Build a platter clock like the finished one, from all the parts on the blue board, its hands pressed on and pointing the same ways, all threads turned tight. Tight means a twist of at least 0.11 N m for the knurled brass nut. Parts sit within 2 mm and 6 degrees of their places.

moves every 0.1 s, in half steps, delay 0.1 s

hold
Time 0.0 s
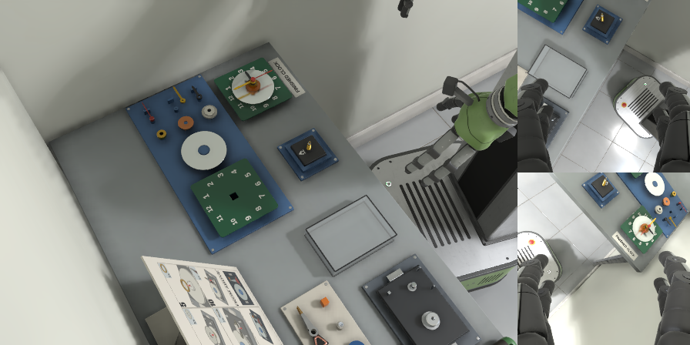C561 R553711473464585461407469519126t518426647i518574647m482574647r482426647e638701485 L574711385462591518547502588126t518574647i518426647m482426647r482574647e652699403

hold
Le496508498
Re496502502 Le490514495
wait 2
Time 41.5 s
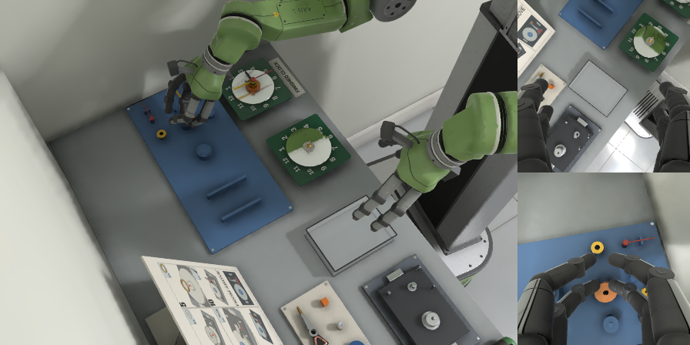C561 R455750424447582477461500592014t519483646i518513646m482514646r482486645e559703468 L549711365460591514536502593126t518574647i518426647m482426647r482574647e623700392

R528484512t500489501i500512501m500512501r500488501
R530482512t500480501i500524502m500524502r500476502
R519488508t500480500i500524501m500524501r500476501
R509494504
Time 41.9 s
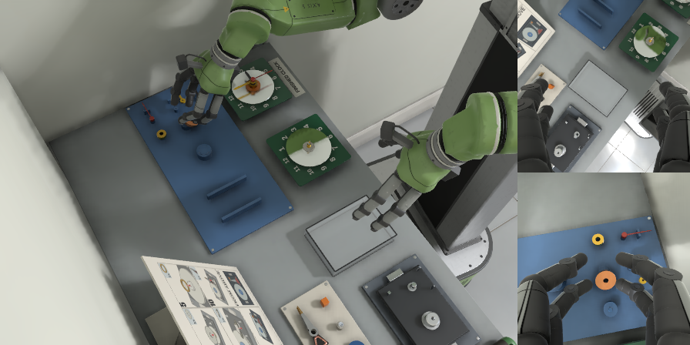C561 R459747426447582477461500592041t519470647i518527647m482527647r482473647e563703470 L549711365460591514536502593126t518574647i518426647m482426647r482574647e623700392

Rt500495500
hold
hold
Ri500501500
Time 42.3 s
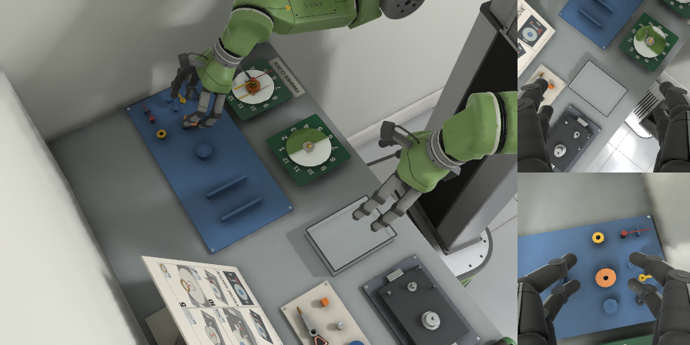C561 R460747426447582477461500592061t519461647i518538647m482539647r482461646e563703470 L549711364461591514536502593126t518574647i518426647m482426647r482574647e623700392

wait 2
R498506500503490496500t500504500i500496500m500496500r500504500
R492516498503482493500t500505500i500495500m500495500r500509500
R488524498506474491500t500505500i500495500m500495500r500505500
R488530498506470491500t500505500i500495500m500495500r500505500e465508491
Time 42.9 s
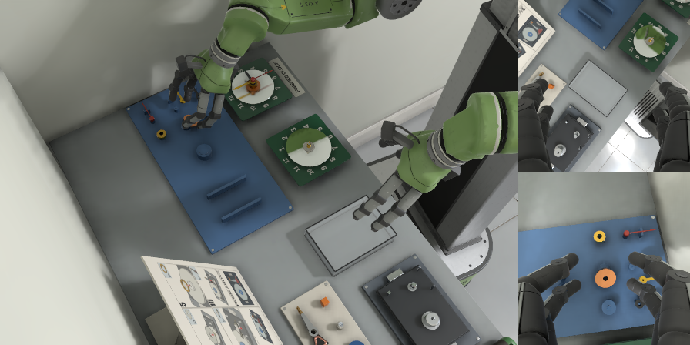C561 R459749426451584475455500589056t519464647i518536647m482536647r482464646e561703470 L549711365460591514536502593126t518574647i518426647m482426647r482574647e623700392

R492530498503478494500t500505500i500495500m500495500r500504500
R498524500501488496500t500501500i500499500m500499500r500501500
Rt500505499i500493499m500493499r500507499
R502500500t500502500i500498500m500498500r500502500
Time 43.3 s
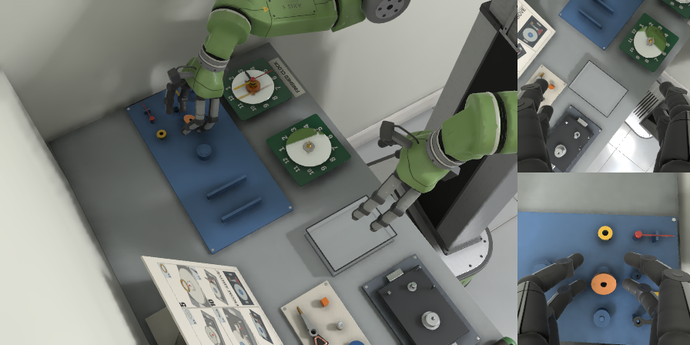C561 R457755425460587470441500581046t519469647i518531647m482532647r482469647e556704468 L548711364460591513536502593126t518574647i518426647m482426647r482574647e623701391

Rt500504499i500495499m500495499r500504499
Rt500499500i500501500m500501500r500499500
Rt500503500i500497500m500498500r500502500
R500500500t500508501i500493501m500493501r500507501
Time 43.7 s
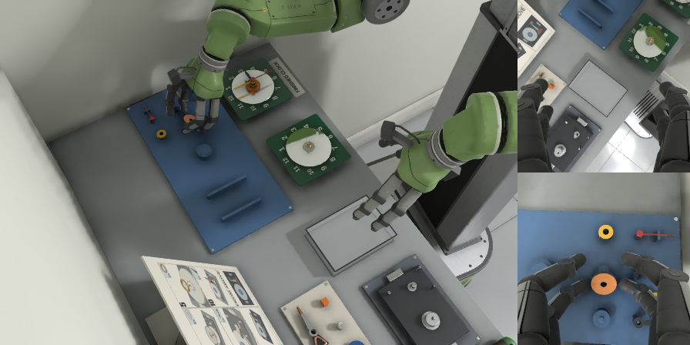C561 R457756425460587470441500580040t519472646i518528646m482528646r482472646e555705468 L549711365460591514536502593126t518574647i518426647m482426647r482574647e623701391

Rt500511500i500489500m500489500r500511500
Rt500505500i500496500m500495500r500505500
Rt500503498i500494498m500494498r500506498
Rt500505497i500491496m500489496r500510496
